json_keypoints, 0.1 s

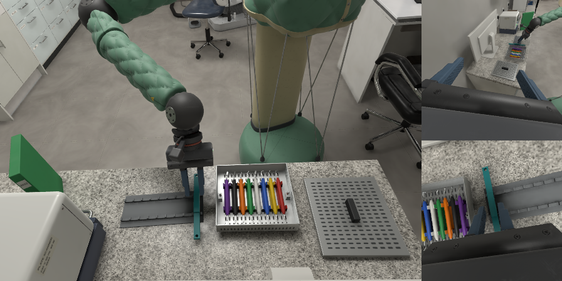R 593 -629 60, 48 -12 -87, -25 -97 0, 26. L 809 67 444, 10 -92 -37, -95 2 -31, 110. Base. Camera 955 -644 643, -65 13 -75, 28 96 -8
{"right": {"points": [535.8, -614.5, 164.4, 599.1, -607.1, 60.1, 587.9, -651.7, 60.2]}, "left": {"points": [797.1, 177.9, 488.7, 747.6, 68.4, 424.0, 871.1, 65.9, 464.3]}, "base": [0.0, 0.0, 0.000]}

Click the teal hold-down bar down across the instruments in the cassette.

{"right": {"points": [538.1, -615.5, 160.3, 601.4, -608.0, 56.1, 590.1, -652.6, 56.2]}, "left": {"points": [797.0, 178.1, 488.8, 747.5, 68.6, 424.0, 871.1, 66.0, 464.4]}}
